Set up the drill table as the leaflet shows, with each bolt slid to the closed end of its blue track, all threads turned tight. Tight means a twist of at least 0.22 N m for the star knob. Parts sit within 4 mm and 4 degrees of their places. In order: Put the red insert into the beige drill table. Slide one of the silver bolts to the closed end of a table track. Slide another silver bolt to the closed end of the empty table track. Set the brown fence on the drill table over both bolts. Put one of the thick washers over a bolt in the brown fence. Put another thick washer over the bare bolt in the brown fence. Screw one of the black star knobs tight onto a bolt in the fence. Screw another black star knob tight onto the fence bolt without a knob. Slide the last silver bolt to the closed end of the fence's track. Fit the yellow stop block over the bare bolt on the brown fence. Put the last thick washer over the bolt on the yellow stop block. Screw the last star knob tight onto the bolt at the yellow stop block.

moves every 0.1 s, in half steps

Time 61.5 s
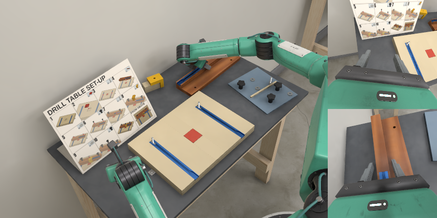C546 R531791603548574547569501428054e594729554 L442751428471567568592501538070e506756323

hold
hold
hold
R502498500500500500460
R502498500500500500460
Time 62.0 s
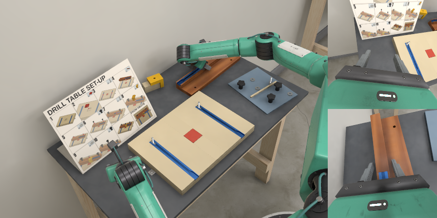C546 R532791603548574547569501428053e594729554 L442751428471567568592501538070e506756323

R500498498500500500460
R501496496500498500464
hold
hold
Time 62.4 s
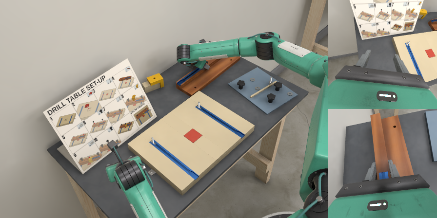C546 R532791603548574547570500428036e594729554 L442751428471567568592501538070e506756323

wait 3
R502476498
R500450498
R501414496
R500396488500494500500
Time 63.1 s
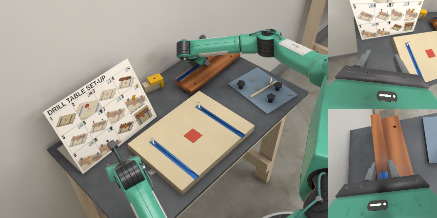C546 R531783603547574547570501429036e596725556 L442751428471567568592501538070e506756322

R495404469500474500500
R489432443500454500500
R486464427500440498500
R485484420500434498500
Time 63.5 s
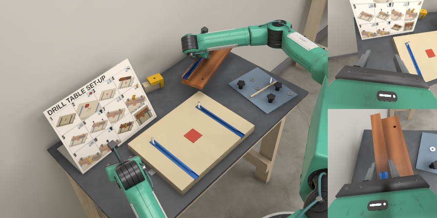C546 R529768594530574560589501454036e606719561 L442751428471567568592501538070e506756322

R487496417500432498500
R488498411498430500500
R491496409498432500500
R493496410500432498500e539492507
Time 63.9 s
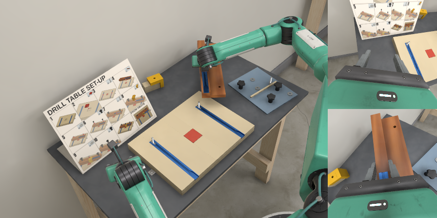C546 R527768576496574567600502504036e618718564 L442751428471567568592501538070e506756323

R493496408500432498500e539488507
R493496406500432498500e536492504
R492496403500432500500e538494504
R492496403500432500500e530494501
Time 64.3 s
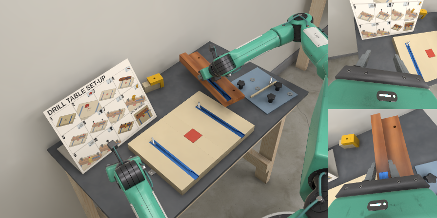C546 R525768556463574556585501553036e628716566 L442751428471567568592501538070e506756323

R490496403500430500500e528494501
R488496403502430500500e524492502
R487496405502432500500
R484494404502432500500
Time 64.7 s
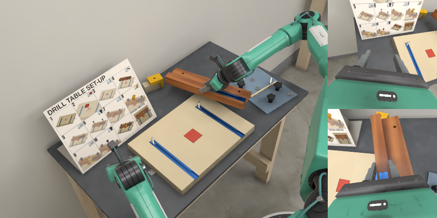C546 R523768535440574530546501589036e635714566 L442751428471567568592501538070e506756323

R479494405500432498500
R475494407500430500500
R468492410502430502500
R462494413502432502500e448492497
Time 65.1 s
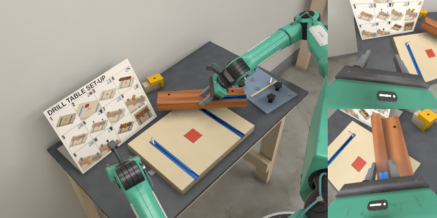C546 R518768516433574496495501600036e633714566 L442751428471567568592501538070e506756323

R455494416502432500500e432490497
R449492418502432502500e418492492
R447494428502438502500e416498490
R449496441502448502500e419504487
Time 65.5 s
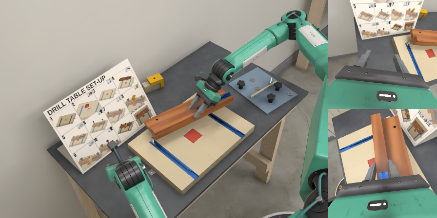C546 R508769498443574464447500585036e618712565 L442751428471567568592501538070e506756323

R464504460502464502500e434508485
R479512478500480502500e459510489
R493508493
hold
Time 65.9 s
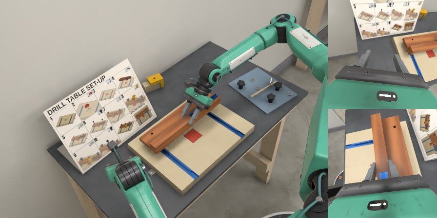C546 R502771493451574454432501573036e609714563 L442751428471567568592501538070e506756322

R502494500502500502500
hold
hold
R502494498
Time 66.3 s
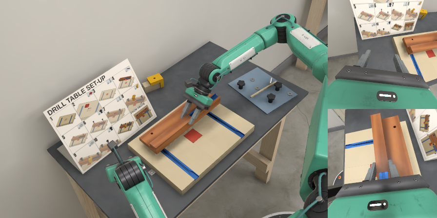C546 R502771493451574454432500573036e609714563 L442751428471567568592501538070e506756322

hold
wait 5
R500502498
R500506498
R502504498500500502500
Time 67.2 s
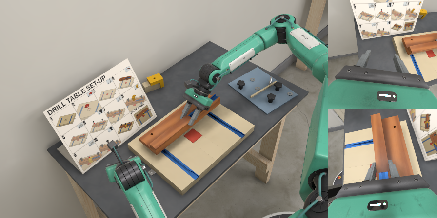C546 R502773492451574454432500573036e609714562 L442751428471567568592501538070e506756322

R502498500
hold
hold
hold
R502498498
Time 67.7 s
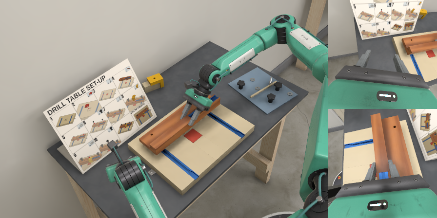C546 R502773493451574454432500573036e609715562 L442751428471567568592501538070e506756322

R502504498
R502506498
R502506498
R502506500
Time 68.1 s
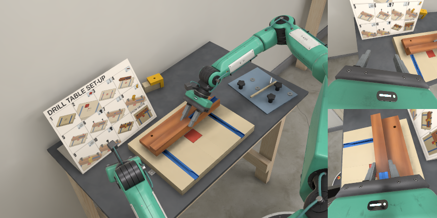C546 R502775492451574454432500573036e609716562 L442751428471567568592501538070e506756322

R502506500
R502504498
R504504499
R504506499
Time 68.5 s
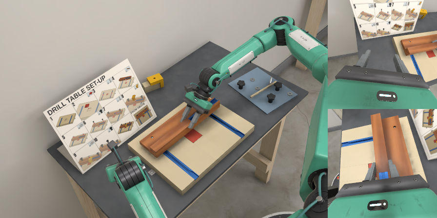C546 R502777492451574454432500573036e609717562 L442751428471567568592501538070e506756322

R502506500
R502506498
R502504498
R502504498
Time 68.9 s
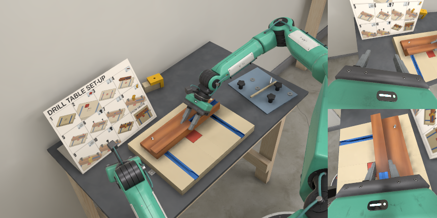C546 R502780493451574454432500573036e608718562 L442751428471567568592501538070e506756322

R502504498
R502506498
R502504500
R502494498
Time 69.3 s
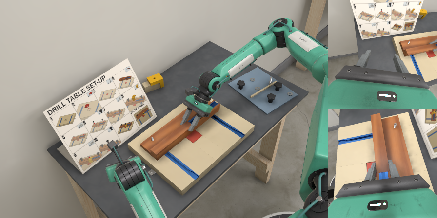C546 R502782493450574454432500573036e608719562 L442751428471567568592501538070e506756322

hold
hold
hold
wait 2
R502498498500500500518
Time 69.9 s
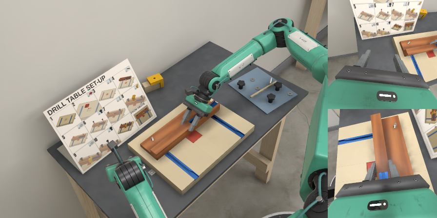C546 R502782492451574454432500573036e608719562 L442751428471567568592501538070e506756322

hold
hold
R502500500
hold
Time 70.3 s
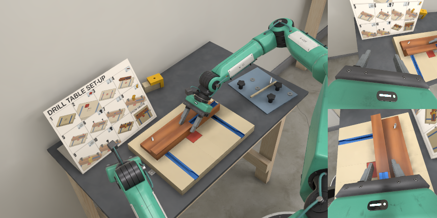C546 R502781492451574454432500573054e608719562 L442751428471567568592501538070e506756323

R507486505500502500500
R518466513500502500492
R532460526500504500500
R544470538500506500500
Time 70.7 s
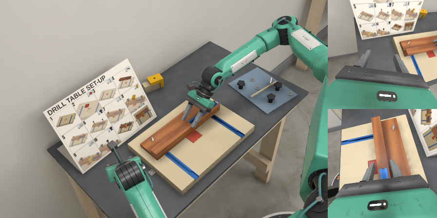C546 R505776496450574455433500574046e613716563 L442751428471567568592501538070e506756323

R562482557500508500500
R579486574500512500500
R590490582500514500500
R593492584500512500500
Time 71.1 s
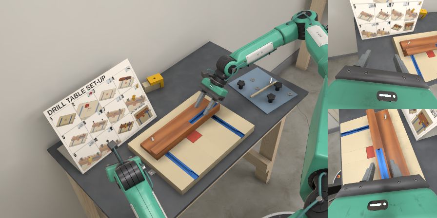C546 R520773511446574459440500580046e635713566 L442751428471567568592501538070e506756323

R595496587500512500500
R595498587500514500500
R593498584500514500500
R593498584500512500500
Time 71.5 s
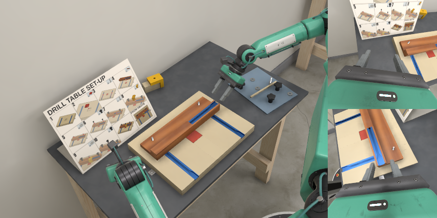C546 R540773530442574465448500585046e661709563 L442751428471567568592501538070e506756323

R595498587500514500500
R595498589500514500500e589476464
R593498586502514498500e579484462
R593498586502514498500e574490460
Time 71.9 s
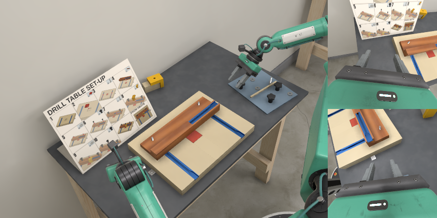C546 R561773549439574471457500590046e682703554 L442751428471567568592501538070e506756323

R593500586500512500500
R595502587500512500500
R591508584500514500500
R590514582500514500500
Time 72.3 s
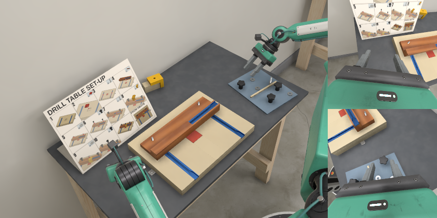C546 R581774569436574477466500594046e696701546 L442751428471567568592501538070e506756323

R569524562500510500500
R546534538500506498500
R521528518e500512502
Re498508502
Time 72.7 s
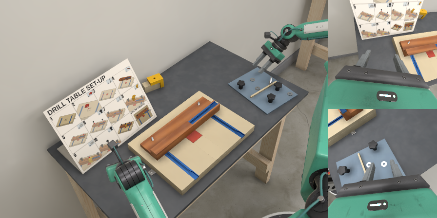C546 R591780579436574480471500596046e699702543 L442751428471567568592501538070e506756323

hold
R501498496
hold
hold
hold
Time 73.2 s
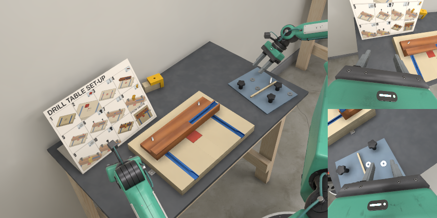C546 R591780579436574480471500596046e698702544 L442751428471567568592501538070e506756323

hold
hold
R491520494502500500488
R481540491502498500500
R479546490500498500500
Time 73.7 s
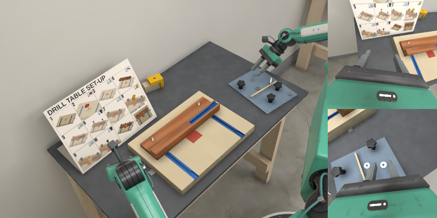C546 R588786578436574480470499595034e696703546 L442751428471567568592501538070e506756323

R485540493
R491534494
R495530493
R497518495
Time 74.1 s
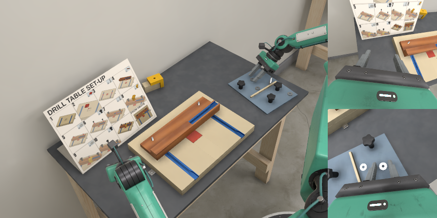C546 R586794577436574480470500595034e691704549 L442751428471567568592501538070e506756323

hold
hold
R502496498500500500466
hold
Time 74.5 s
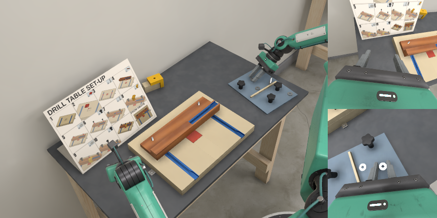C546 R586794577436574480470500595023e691704549 L442751428471567568592501538070e506756323

hold
hold
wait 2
R499468496
R493438491500498500500
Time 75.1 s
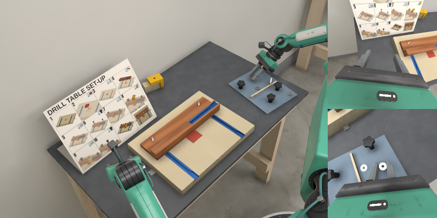C546 R586790577436574480470500595023e691704549 L442751428471567568592501538070e506756323

R470422473500496500500
R443422452500494500500e493498505
R421438436500494500500e473502518
R409456428500494500500e457506529
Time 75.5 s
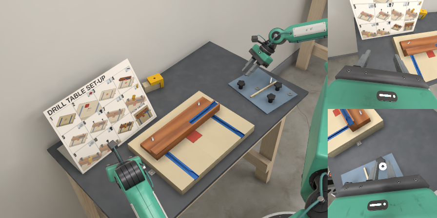C546 R573776566437574477466500594023e691702549 L442751428471567568592501538070e506756323

R404476421500492500500
R402484419500492502500
R402490419500492502500
R404494421500492500500
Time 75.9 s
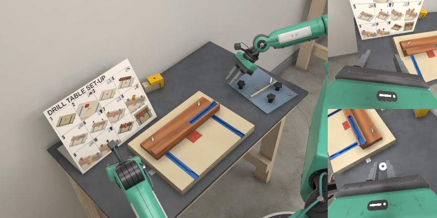C546 R552773549438574473460500592023e677705557 L442751428471567568592501538070e506756323

R404496421502492500500
R402496419502492500500
R402496419500492502500e390520530
R402498419500492502500
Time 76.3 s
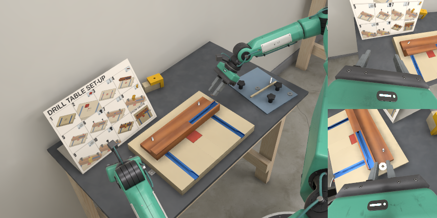C546 R530773532440574470455500589023e655709564 L442751428471567568592501538070e506756323

R403496423500492500500
R404498421500492500500
R402498421500492500500
R404498421500492500500e373510493
